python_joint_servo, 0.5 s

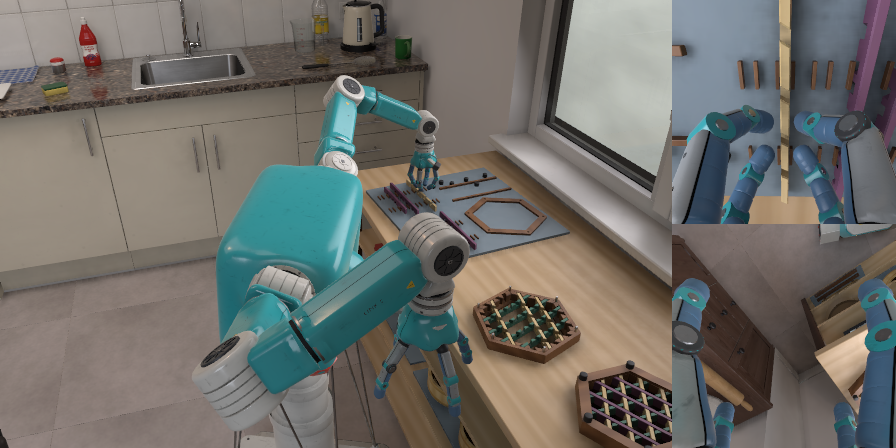R joints 167 108 -126 110 120 -115 -1, 303 -445 345, 0 0 -100, 83 56 0, 126, tips 0 -73 123, 72 0 123, 0 72 123, -72 0 123. L joints 67 117 -96 88 -64 62 -129, 277 701 59, 1 0 -100, -29 -96 -1, 26, tips 0 20 123, 20 0 123, 0 -20 123, -20 0 123. Torso joints 317. Base. Camera 293 -1094 974, -14 85 -51, 99 15 -3
right.servo_j([2.909, 1.888, -2.204, 1.927, 2.097, -2.009, -0.012])
right.gripper.move(0.126)
right.move_thumb(0.000, -0.073, 0.123)
right.move_index(0.072, 0.000, 0.123)
right.move_middle(0.000, 0.072, 0.123)
right.move_ring(-0.072, 0.000, 0.123)
left.servo_j([1.174, 2.043, -1.673, 1.529, -1.118, 1.080, -2.255])
left.gripper.move(0.026)
left.move_thumb(0.000, 0.020, 0.123)
left.move_index(0.020, 0.000, 0.123)
left.move_middle(0.000, -0.020, 0.123)
left.move_ring(-0.020, 0.000, 0.123)
torso.move(0.317)
base.move(0.000, 0.000, 0.000)

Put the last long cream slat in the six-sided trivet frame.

left.servo_j([1.158, 2.030, -1.686, 1.537, -1.118, 1.044, -2.248])
